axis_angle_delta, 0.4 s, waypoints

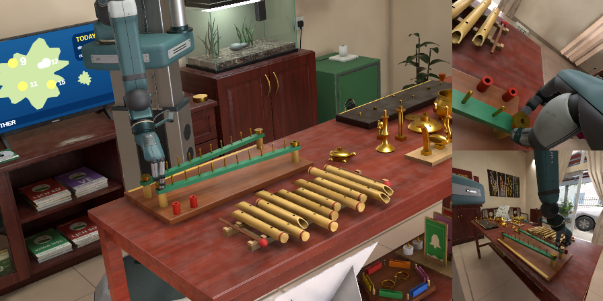R 487 308 873, 0 0 -100, 83 56 0, 11, tips 14 29 124, 17 65 125, 7 45 69. Base. Camera 1891 1069 1551, -87 -34 -36, -33 94 -10

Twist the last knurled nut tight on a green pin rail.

position: 0.0 0.0 0.0; gripper: 1.8; thumb: 0.2 -0.5 0.0; index: -0.1 0.5 0.0; middle: 0.0 0.0 -0.1
base: 0.0 0.0 0.0
